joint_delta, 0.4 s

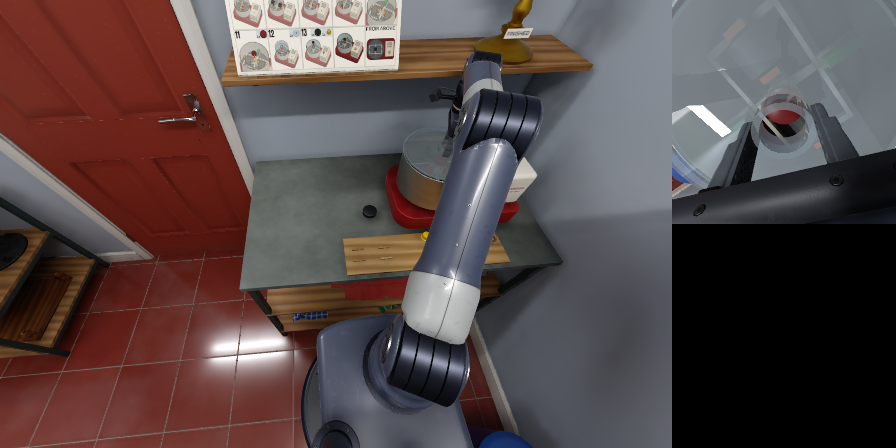R joints 25 57 38 1 86 86, 620 -263 257, -1 1 -100, 93 -36 -1, 51. Torso joints 539. Base. Camera 13 145 773, 57 -6 -82, -11 -99 0

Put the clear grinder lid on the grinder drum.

R500502510500487500489
